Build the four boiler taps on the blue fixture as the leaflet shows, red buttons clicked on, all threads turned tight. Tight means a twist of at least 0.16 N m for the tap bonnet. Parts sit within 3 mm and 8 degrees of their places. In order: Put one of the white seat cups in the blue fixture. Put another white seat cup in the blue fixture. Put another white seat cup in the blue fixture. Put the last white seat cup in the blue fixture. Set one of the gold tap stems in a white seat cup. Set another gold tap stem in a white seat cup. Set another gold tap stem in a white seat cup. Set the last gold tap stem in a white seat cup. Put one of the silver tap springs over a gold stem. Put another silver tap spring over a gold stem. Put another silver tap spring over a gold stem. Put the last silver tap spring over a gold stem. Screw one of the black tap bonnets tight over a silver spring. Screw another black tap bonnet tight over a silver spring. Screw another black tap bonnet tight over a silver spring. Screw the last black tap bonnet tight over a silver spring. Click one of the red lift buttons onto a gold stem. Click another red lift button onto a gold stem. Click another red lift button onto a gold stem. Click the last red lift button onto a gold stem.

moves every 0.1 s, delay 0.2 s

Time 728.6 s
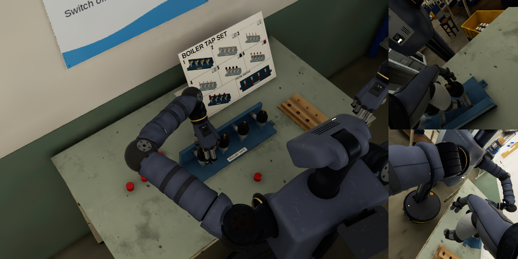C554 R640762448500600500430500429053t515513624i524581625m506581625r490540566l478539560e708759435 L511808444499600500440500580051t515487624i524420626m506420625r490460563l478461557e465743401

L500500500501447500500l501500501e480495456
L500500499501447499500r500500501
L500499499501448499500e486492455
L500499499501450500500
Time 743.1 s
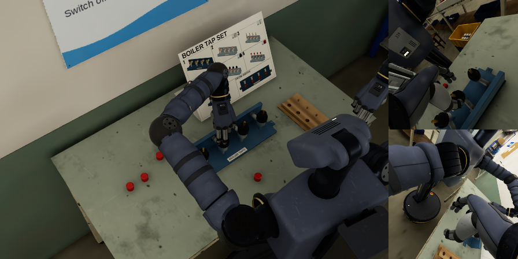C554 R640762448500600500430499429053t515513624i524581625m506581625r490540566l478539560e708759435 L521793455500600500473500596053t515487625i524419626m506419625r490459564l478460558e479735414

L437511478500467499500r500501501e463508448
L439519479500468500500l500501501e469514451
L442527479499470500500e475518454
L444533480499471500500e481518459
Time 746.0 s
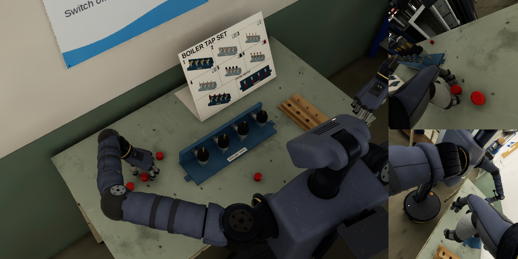C554 R640762448500600500430500429053t515513624i524581625m506581625r490540566l478539560e708759435 L457829433500600500401500513029t515476625i524431626m506431626r490460566l478461560e451754370

Lt500501500i500502500m500506500
Lt501490497i499506498m500505498r500500499l500500499
Lt502478493i498511496m500508496r500500497l501500497
Lt503469489i498514495m499511494
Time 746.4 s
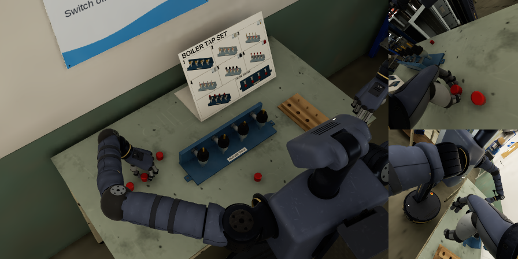C554 R640762448500600500430500429053t515513624i524581625m506581625r490540566l478539560e708759435 L457829433500600500401500513023t515474625i524436626m506436626r490460566l478461560e451754370

L500499500r500500497
L501491500i498515495m499512494r500500497l501500497
L503482501
L510473502r500500497
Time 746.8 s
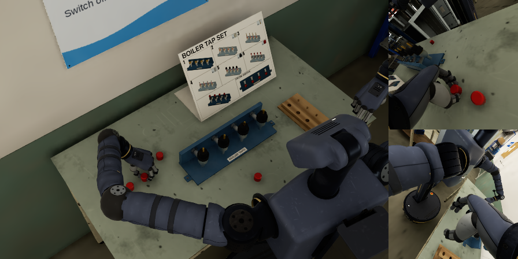C554 R640762448500600500430500429053t515513624i524581625m506581625r490540566l478539560e708759435 L457829433500600500401500513019t515471624i524437625m505437625r490460563l479461557e451754370

L520468504r500500497l500500498e500484493
L533464507e501480495
L545463509500499500500r500499497l500500498
L552463510
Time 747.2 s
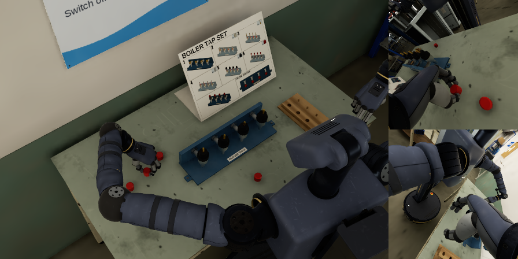C554 R639762448500600500430500429053t515513624i524581625m506581625r490540566l478539560e708759435 L461819434500600500401500513019t515471624i524437625m505437625r491460560l479461554e450749368

L553464510
L553465511m500512495r499499499l500499499e505482512
L553466511e507480517
L550470510e507483516
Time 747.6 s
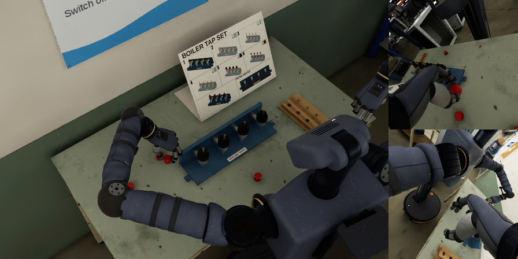C554 R640762448500600500430500429053t515513624i524581625m506581625r490540566l478539560e708759435 L482803438499600500401499513019t515471624i524437625m505437625r491459557l479461552e451743368

L545475509r500498499l500499499e508486517
L534485506e507490515
L524494505
L513504503
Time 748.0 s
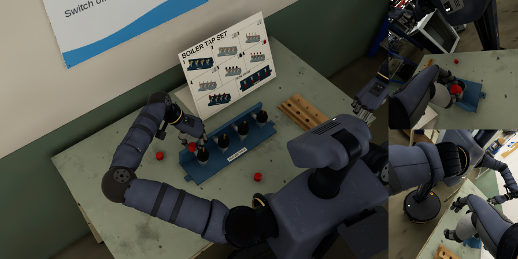C554 R640762448500600500430500429053t515513624i524581625m506581625r490540566l478539560e708759435 L503791442499600500401499513019t515471624i524437625m505437625r490459557l478459552e454735375

L506509501
L502508500
hold
hold
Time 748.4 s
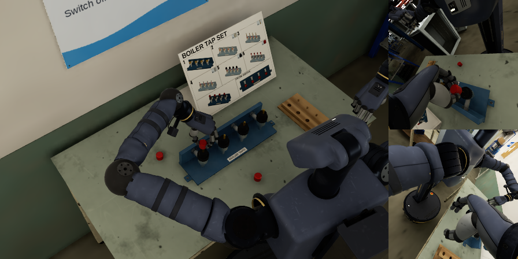C554 R640762448500600500430500429053t515513624i524581625m506581625r490540566l478539560e708759435 L510791443500600500401500512019t515471624i524437625m505437625r490457556l478459551e456734379

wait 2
L500501499
L500503499
L500505499
L500505500
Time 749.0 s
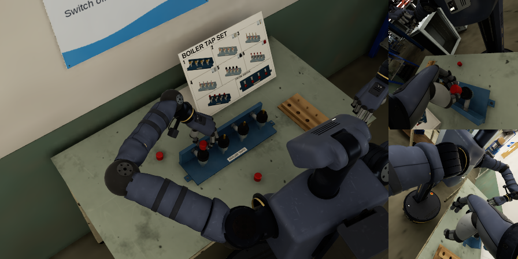C554 R640762448500600500430500429053t515513624i524581625m506581625r490540566l478539560e708759435 L510792443500600500401500513019t515471624i524437625m505437625r490457556l478459551e455735379

L500505500
L500506500
L500506500
L500506500
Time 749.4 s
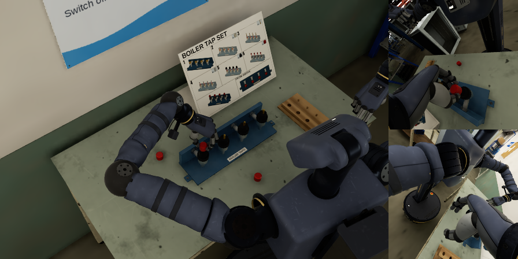C554 R640762448500600500430500429053t515513624i524581625m506581625r490540566l478539560e708759435 L510794443500600500401500513019t515471624i524437625m505437625r490457556l478459551e455736379

L500506500
L500505500
L499506500
L499507500
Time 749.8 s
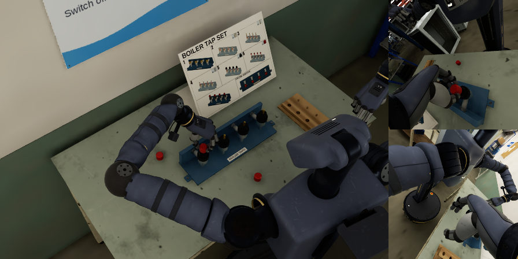C554 R640762448500600500430500429053t515513624i524581625m506581625r490540566l478539560e708759435 L511796443500600500401500512019t515471624i524437625m505437625r490457556l478459551e455737379

hold
hold
L499503499
L499500499e501496500
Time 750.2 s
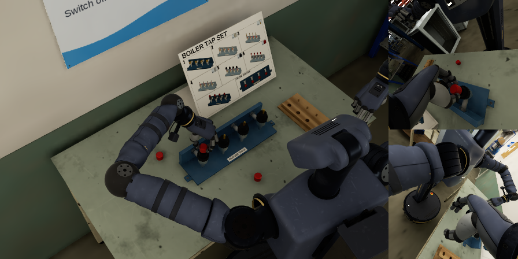C554 R640762448500600500430500429053t515513624i524581625m506581625r490540566l478539560e708759435 L511797443500600501401500512019t514471624i524437625m505437625r490457556l478459551e455737379

L500498500
L500496500
L500496500
hold
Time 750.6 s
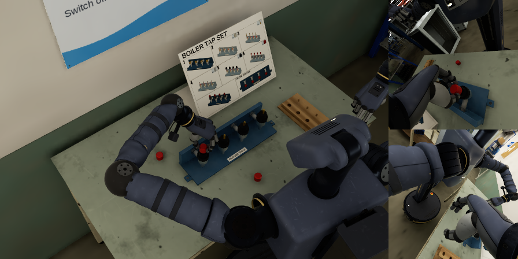C554 R640762448500600500430500429053t515513624i524581625m506581625r490540566l478539560e708759435 L511796443500600500401500513019t515471624i524437626m505437625r490457556l478459551e455736379

hold
Lt502485496i498508498m500506498
L500499500t500501500i500501500m500501500
Lt500502500i500499500m500499500
Lt500502500i500498500m500497500
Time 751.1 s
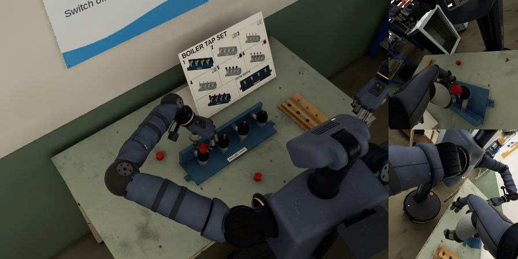C554 R640762448500600500430500429053t515513624i524581625m506581625r490540566l478539560e708759435 L510796443500600500401500513020t515471624i524436626m505436625r490457556l478459551e455736379

L500500499t500502500i500496500m500496500
Lt500507500i500491500m500492500r500501502l500501501
Lt500506500r500503503l501503503
L500499500m501495500r500502506l500502505
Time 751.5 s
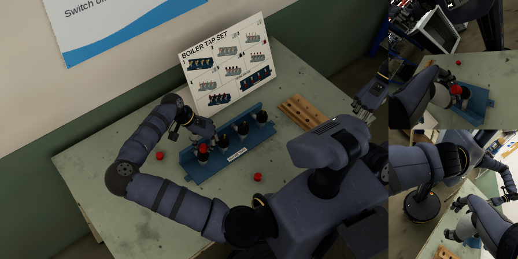C554 R640762448500600500430500429053t515513624i524581625m506581625r490540566l478539560e708759435 L510796443500600500401500513026t514475624i524433626m505433626r490457556l478459551e455736379

L499493500i500499500r500501504
L497486499t501500500i500500499r500500503l500500503
L491482497r500500502
L483483494r500500502l501500502
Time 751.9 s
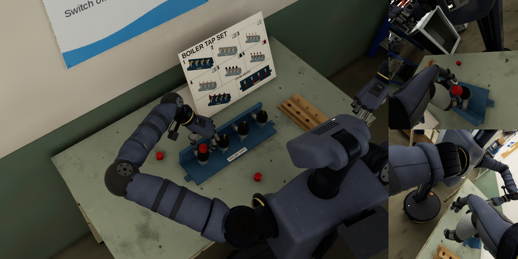C554 R640762448500600500430500429053t515513624i524581625m506581625r490540566l478539560e708759435 L510794443500600500401500513038t514480624i524426626m506427626r490460561l478461556e455736379

L469487490r500500502e495498482
L455491486r500500502l501500502e494500477
L445499483r500500502e493506474
L441507482r500500502e493511475
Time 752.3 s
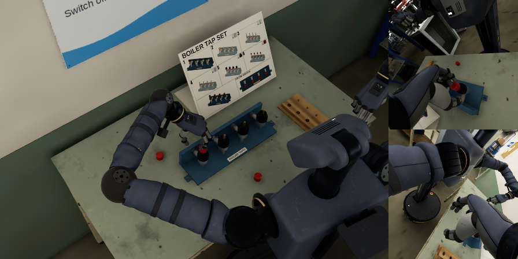C554 R640762448500600500430500429053t515513624i524581625m506581625r490540566l478539560e708759435 L500787440500600500401500512038t515480624i524426625m506427626r490460564l479461558e454735374

L440516482l500500501e494513479
L442525482e495514484
L446533483e496515489
L450538485e497515494
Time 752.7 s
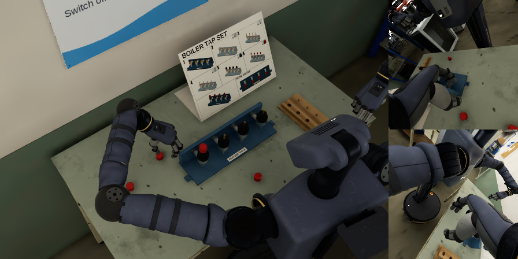C554 R640762448500600500430500429053t515513624i524581625m506581625r490540566l478539560e708759435 L475791433501600501401500512038t515480624i524426625m506427626r490460566l479461559e451738363

L452542485e498515498
L455543486
L464540489
L475535492
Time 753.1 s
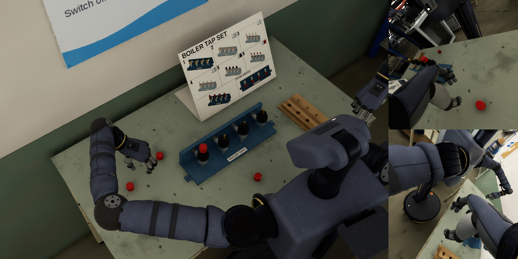C554 R640762448500600500430500429053t515513624i524581625m506581625r490540566l478539560e708759435 L454808426501600500401501512038t515480624i524426625m506427626r490460566l479461559e450745359

L486526496
L494518499
L499509500
L500503500
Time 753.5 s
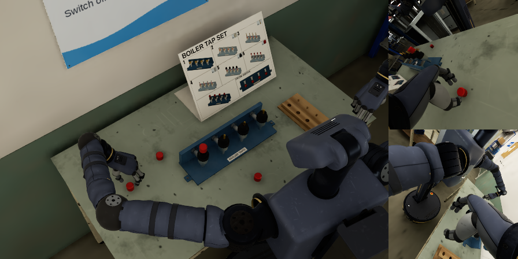C554 R639762448500600500430500429053t515513624i524581625m506581625r490540566l478539560e708759435 L444821423500600500401500512038t515480624i524426625m506427626r490460566l479461559e449751362

hold
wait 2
L500507500
L500514500
L500516500e501503506
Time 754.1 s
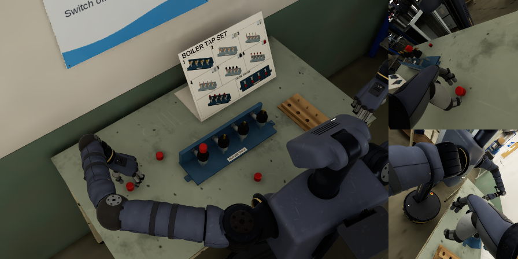C554 R640762448500600500430500429053t515513624i524581625m506581625r490540566l478539560e708759435 L444823423500600500401500513038t515480624i524426625m506427626r490460566l479461559e449752362

L500513500
L500508500
hold
hold
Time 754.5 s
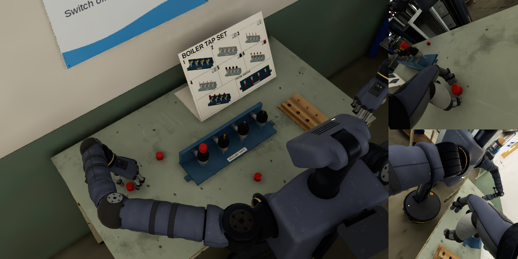C554 R640762448500600500430500429053t515513624i524581625m506581625r490540566l478539560e708759435 L444829424500600500401500513038t515480624i524426625m506427626r490460566l479461559e450753364

hold
Lt500495500i500504500m500506499
hold
Lm500506500
Lt500496500i500504500m500505500
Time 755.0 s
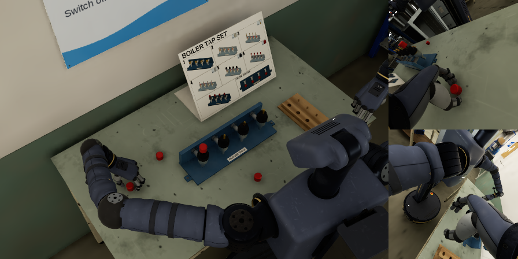C554 R640762448500600500430500429053t515513624i524581625m506581625r490540566l478539560e708759435 L444830423500600500401500513036t515479624i524427625m506428626r490460566l479461559e450754364

Lt500496500i500504500m500504500
Lt500496500i500504500m500505500
Lt500501500i500504500m500501500
Li500504501m500499500
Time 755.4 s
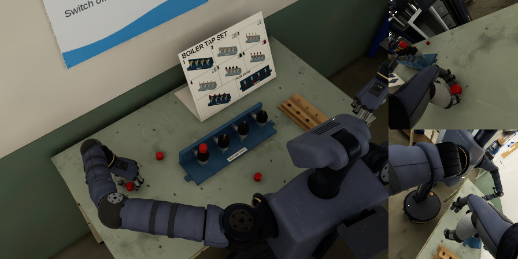C554 R640762448500600500430500429053t515513624i524581625m506581625r490540566l478539560e708759435 L444830423500600500401500513025t515474624i524432625m506435625r490460566l479461559e450754364

Li500504500m500499499
Lt500498500i499500500m500501500
Lt501488497i499504498m500506498r500500499l500499499
Lt501481495i499506498m500509497r500500497l501500497
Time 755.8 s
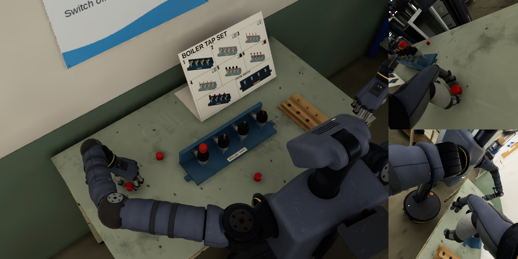C554 R640762448500600500430500429053t515513624i524581625m506581625r490540566l478539560e708759435 L444829423500600500401500512024t515475625i524436626m506435625r490460566l479461559e450754364

L501495500t501484496i499507498m500507497
L501487500t501484496i499508498m499508497r500500497l501500497
L505478502t501481494i498510497m499510496r500500497l501500497
L512470505
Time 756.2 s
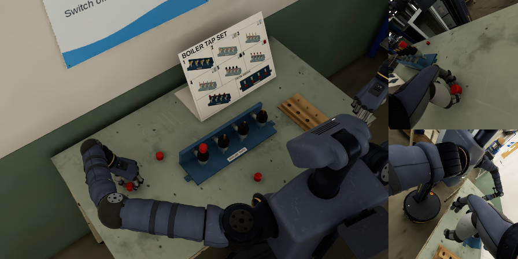C554 R640762448500600500430500429053t515513624i524581625m506581625r490540566l478539560e708759435 L444829423500600500401500513021t515472624i524436625m507436625r490460564l479461557e450754364

L523465509i498510497m500510496r500500497l500500498
L535462514r500500497l500500498e501482498
L543462518
L547462519
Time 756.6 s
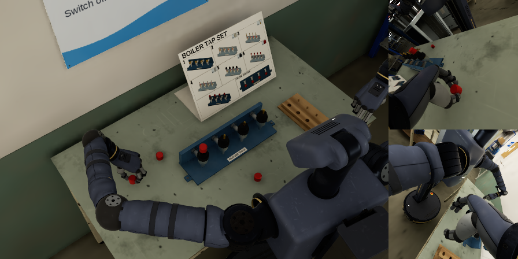C554 R640762448500600500430500429053t515513624i524581625m506581625r490540566l478539560e708759435 L449817426500600500401500512020t515471624i524436625m506436625r491460560l480461554e449750361

L548465519r499499498l500499499
L549467520t501480494i498511497m500511496e504485515
L551470521t502477492i498513496m500512495e506483520
L552474522t502476492m499513495r500499499l500499499e507485522
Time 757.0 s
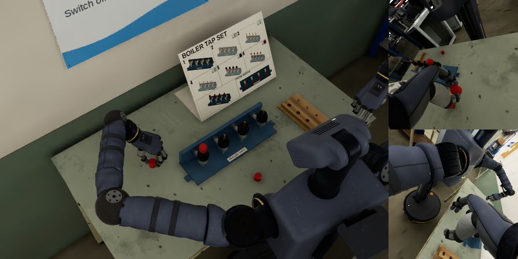C554 R640762448500600500430500429053t515513624i524581625m506581625r490540566l478539560e708759435 L469801433499600500401499513020t515472624i524436625m506436625r490460558l479461553e450743363

L554479522t502473490i498514495m499514494e509486526
L555483523r500499499l500499499e511486530
L556487523r500498499l500499499e513488532
L557492524e516489535
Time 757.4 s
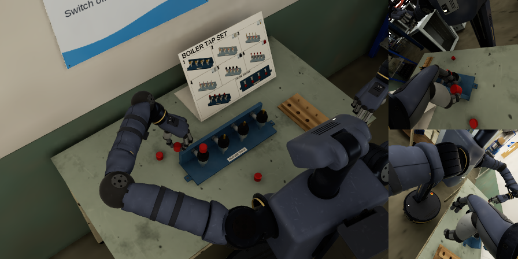C554 R640762448500600500430500429053t515513624i524581625m506581625r490540566l478539560e708759435 L491790442499600500401499513019t515472624i524437625m506437625r490459557l478459551e453736373

L555497522e518492536
L551501521e518495533
L541505517e516498528
L528508512e512500520
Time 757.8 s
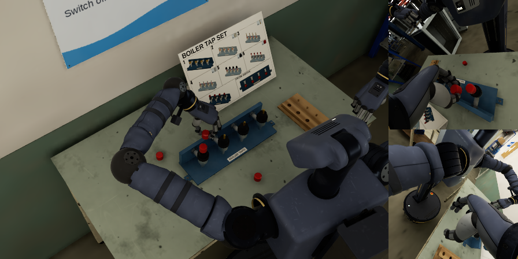C554 R640762448500600500430500429053t515513624i524581625m506581625r490540566l478539560e708759435 L515786452499600500401499513019t515471624i524437625m506437625r490457556l478458550e460731388

L515510506
L507512502
L502510501
hold
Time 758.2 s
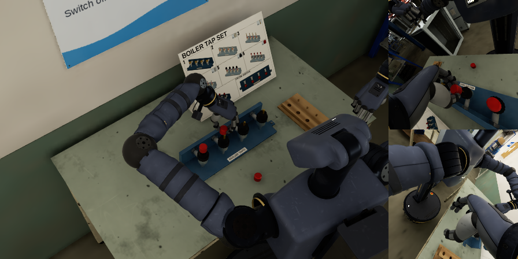C554 R640762448500600500430500429053t515513624i524581625m506581625r490540566l478539560e708759435 L529789457500600500401500513019t515471624i524437625m506437625r490457556l478458550e466731397

L500501500
hold
hold
hold
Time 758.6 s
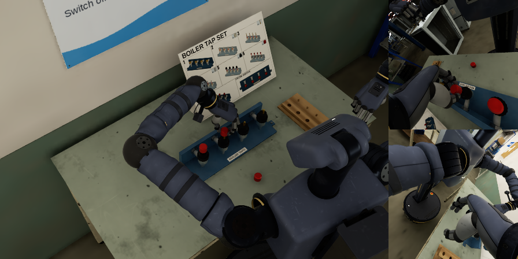C554 R640762448500600500430500429053t515513624i524581625m506581625r490540566l478539560e708759435 L529792458500600500401500513019t515471624i524437625m506437625r490457556l478458550e466732398

hold
L500502500
L500504500
L500505500
L500505500
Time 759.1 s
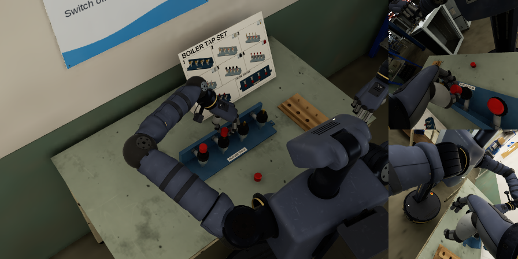C554 R640762448500600500430500429053t515513624i524581625m506581625r490540566l478539560e708759435 L529792458500600500401500513019t515471624i524437625m506437625r490457556l478458550e466732398

L500505499
L500505499
L500505500
L500506500
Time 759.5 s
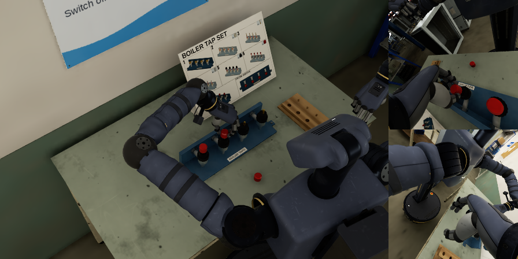C554 R640762448500600500430500429053t515513624i524581625m506581625r490540566l478539560e708759435 L530794457500600500401500513019t515471624i524437625m506437625r490457556l478458550e466734398

L500506500
L500505500
L500506500
L499507500
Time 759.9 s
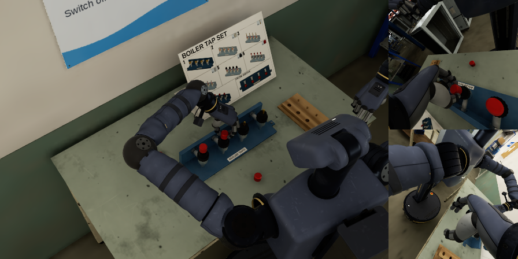C554 R640762448500600500430500429053t515513624i524581625m506581625r490540566l478539560e708759435 L530796457500600500401500512019t515471624i524437625m506437625r490457556l478458550e465735398

L499507500
hold
L499503500
L499501500e502496501
L499498500t501473490i498514495m500513495
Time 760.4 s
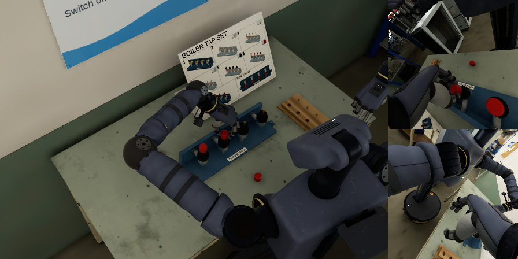C554 R640762448500600500430500429053t515513624i524581625m506581625r490540566l478539560e708759435 L530797458500600501401500512019t515471624i524437625m506437625r490457556l478458550e465735398

L499496500
hold
L500497500
hold
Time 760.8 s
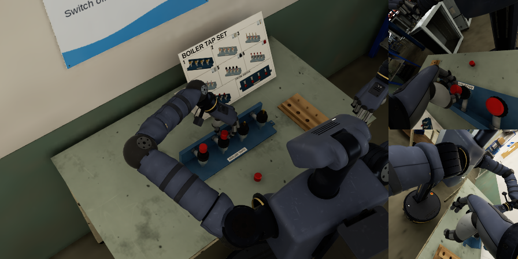C554 R640762448500600500430500429053t515513624i524581625m506581625r490540566l478539560e708759435 L530796458500600500401500513019t514471624i524437625m506437625r490457556l478458550e466734398

hold
L500498500t501486496i499507498m500507497
L500499500t501500500i500501500m500501500
Lt500502500i500498500m500499500
L500500499t500502500i500497500m500497500
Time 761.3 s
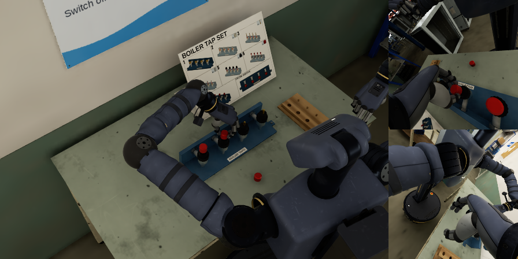C554 R640762448500600500430500429053t515513624i524581625m506581625r490540566l478539560e708759435 L530796458500600500401500512020t514472624i524437625m506437625r490457556l478458550e466734398

Lt500502500i500496500m500496500
Lt500507500i500492500m500491500r500501502l500501501
Lt500506500r500503503l501502505
L500499500t500504500r500501505l500501504
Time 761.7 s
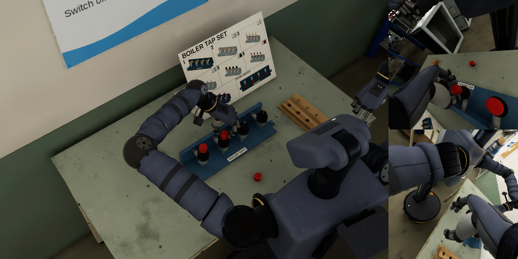C554 R640762448500600500430500429053t515513624i524581625m506581625r490540566l478539560e708759435 L530796458500600500401500513027t515475624i524433625m506433626r490457556l478458550e466734398

L499493500r500501503l501502504
L497485500r500499505l500501504
L489481499r500501505l501501504
L479482499r500501505l500499503
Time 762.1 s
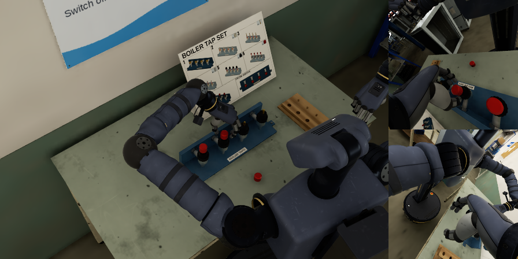C554 R640762448500600500430500429053t515513624i524581625m506581625r490540566l478539560e708759435 L529794458500600500401500513038t515480624i524427625m506426626r490459560l478461555e466734398

L463487499l501500502e491499485
L448493499l500500501e489501482
L439505498e488508483
L437517497e489513487
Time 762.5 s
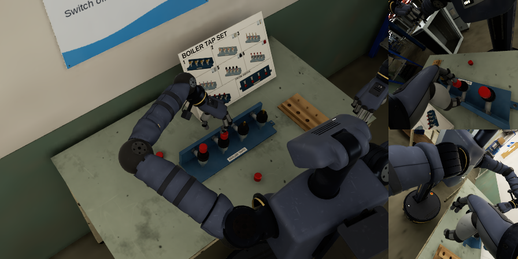C554 R640762448500600500430500429053t515513624i524581625m506581625r490540566l478539560e708759435 L518787457500600500401500513038t515480624i524427625m506426626r490460566l479461559e463732393

L439529498e491517491
L444537498
L448544498
L453547499
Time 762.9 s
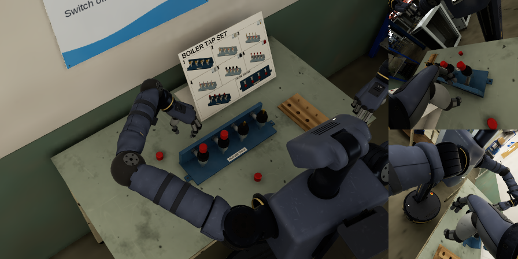C554 R640762448500600500430500429053t515513624i524581625m506581625r490540566l478539560e708759435 L491796457501600500401501512038t515480624i524427625m506426626r490460566l478461559e458737387

L461546499e500523507
L471541499e502518508
L483531499
L493521500
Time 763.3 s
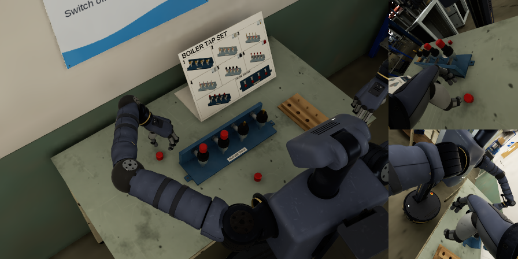C554 R639762448500600500430500429053t515513624i524581625m506581625r490540566l478539560e708759435 L471817456501600500401501512038t515480624i524427625m506426626r490460566l478461559e457750389

L499510500
L500503500
hold
hold
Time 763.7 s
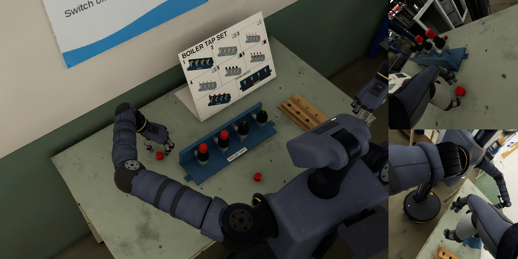C554 R640762448500600500430500429053t515513624i524581625m506581625r490540566l478539560e708759435 L470823456500600500401500513038t515480624i524427625m506426626r490460566l478461559e458753390

hold
L500507500
L500514500
L500516500
L500513500
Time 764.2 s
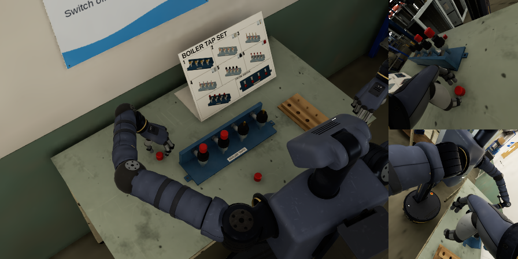C554 R640762448500600500430500429053t515513624i524581625m506581625r490540566l478539560e708759435 L470825456500600500401500513038t515480624i524427625m506426626r490460566l478461559e458753390

L500508499
hold
hold
Lt500495500i500504500m500505500
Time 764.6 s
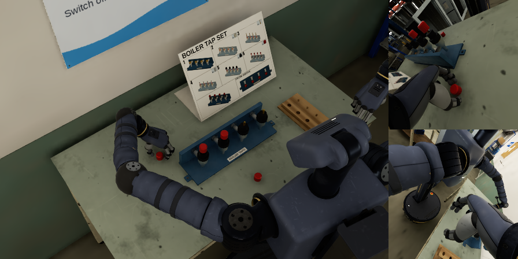C554 R640762448500600500430500429053t515513624i524581625m506581625r490540566l478539560e708759435 L469830456500600500401500512038t515480624i524427625m506426626r490460566l478461559e458757390

Li500505500m500506500
Lt500495500i500505500m500506500
L500500500t500495500i500505500m500506500
Lt500496500i500505500m500506500
Lt500496500i500505500m500506500
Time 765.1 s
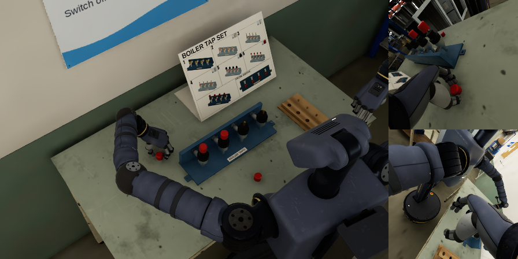C554 R640762448500600500430500429053t515513624i524581625m506581625r490540566l478539560e708759435 L469829456500600500401500512029t515476624i524431625m506432626r490460566l478461559e458757390

Lt500501500i499506500m500501499
Lt500499500i499501500m500502499
Lt501488497i499505498m500506497r500500499l500500499
Lt502477493i499508497m500511496r500500497l501500497
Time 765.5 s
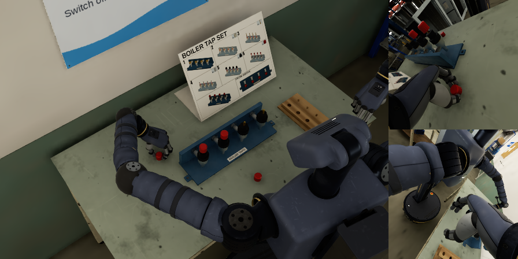C554 R640762448500600500430500429053t515513624i524581625m506581625r490540566l478539560e708759435 L469829456500600500401500512022t515474625i524436626m506436626r490460566l478461559e458757390

L500499500t502477493i499509497
L501491500r500500497l501499497
Re500499500 L503481501t502480494i498509497m499511496r500500497l501499497e499488499
L509471502e499481499
